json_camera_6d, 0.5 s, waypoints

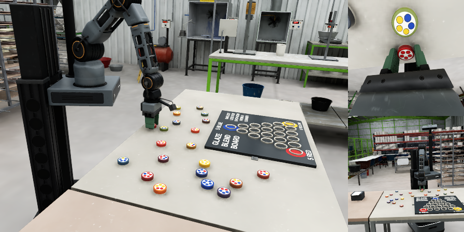R -96 33 1170, -4 94 35, -31 32 -90, 38. Base. Camera 464, 4 -94 -35
{"arm": {"position": [-0.096, 0.033, 1.170], "rotation": [0.951, 0.142, -0.276, -0.308, 0.323, -0.895], "gripper": 0.038}, "base": [0.000, 0.000, 0.000]}

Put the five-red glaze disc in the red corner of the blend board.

{"arm": {"position": [-0.094, 0.022, 1.165], "rotation": [0.950, 0.142, -0.277, -0.309, 0.322, -0.895], "gripper": 0.025}, "base": [0.000, 0.000, 0.000]}
